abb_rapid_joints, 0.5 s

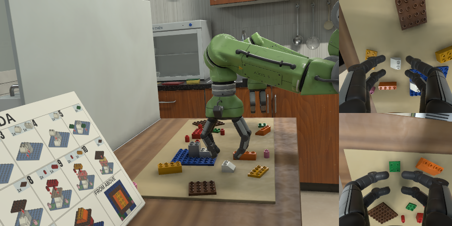R joints 27 4 0 109 119 149 -7, 397 -362 62, 0 0 -100, -15 99 0, 23, tips 18 -19 131, 18 20 131, -18 19 131, -18 -19 131. L joints -13 -20 45 82 129 136 -40, 422 119 67, 0 0 -100, 100 -3 0, 43, tips 18 30 147, 18 -30 146, -18 -30 147, -18 30 147. Torso joints 773. Base. Camera 234 1015 366, 35 -92 -20, -94 -34 -8
T_ROB_R: MoveAbsJ [27.4,4.3,-0.4,109.4,119.1,148.7,-6.9], vmax, fine, tool0;
T_ROB_R: g_MoveTo 22.9;
T_ROB_R: Set_thumb [18.4,-19.4,130.9];
T_ROB_R: Set_index [18.4,19.5,130.6];
T_ROB_R: Set_middle [-18.4,19.0,130.8];
T_ROB_R: Set_ring [-18.4,-19.5,130.8];
T_ROB_L: MoveAbsJ [-12.9,-19.8,44.5,82.3,128.8,136.0,-39.9], vmax, fine, tool0;
T_ROB_L: g_MoveTo 43.0;
T_ROB_L: Set_thumb [18.2,29.5,146.7];
T_ROB_L: Set_index [18.4,-29.5,146.3];
T_ROB_L: Set_middle [-18.4,-30.2,146.6];
T_ROB_L: Set_ring [-18.4,30.5,146.5];
Set_torso [773.2];
Set_base [0.0,0.0,0.0];

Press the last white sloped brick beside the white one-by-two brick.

T_ROB_R: g_MoveTo 22.6;
T_ROB_R: Set_thumb [18.4,-19.3,130.9];
T_ROB_R: Set_index [18.4,19.6,130.5];
T_ROB_R: Set_middle [-18.4,18.7,130.9];
T_ROB_R: Set_ring [-18.4,-19.4,130.4];
T_ROB_L: MoveAbsJ [-13.3,-20.6,45.4,81.7,129.3,135.3,-46.3], vmax, fine, tool0;
T_ROB_L: g_MoveTo 65.0;
T_ROB_L: Set_thumb [18.2,41.2,146.7];
T_ROB_L: Set_index [18.4,-41.1,146.3];
T_ROB_L: Set_middle [-18.4,-41.6,146.7];
T_ROB_L: Set_ring [-18.4,40.9,146.5];
Set_base [-0.1,0.1,0.0];
